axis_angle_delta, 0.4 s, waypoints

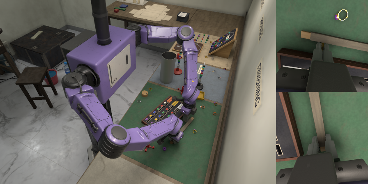R 475 -39 17, 6 25 -97, 97 -23 0, 19. L 494 122 29, 7 -2 -100, -21 -98 0, 5. Base. Camera 563 -606 930, -34 62 -70, 88 47 -1

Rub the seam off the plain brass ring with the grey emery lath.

right position: -0.2 -0.2 -0.1; rotation: 0.08 0.21 0.97 1.1; gripper: 0.0
left position: -1.0 -3.9 0.0; rotation: -0.13 -0.99 -0.01 4.2; gripper: 0.0
base: 0.0 0.0 0.0
